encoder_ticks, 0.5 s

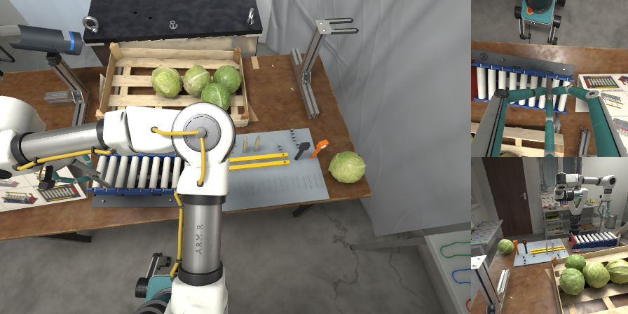R joints 121 7 -91 109 112 -83 30, 445 153 218, 1 2 -100, 32 95 2, 9, tips 0 -12 197, 9 6 198, -9 5 198. Torso joints 254. Base. Camera 227 -263 868, 41 -2 -91, 3 -100 3
3421,2127,1010,3292,3321,1101,2388,9,0,-12,197,9,6,198,-9,5,198,254,0,0,2048

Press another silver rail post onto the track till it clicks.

3380,2038,972,3283,3258,1158,2449,27,0,12,188,-20,-13,182,20,-13,182,253,0,0,2048
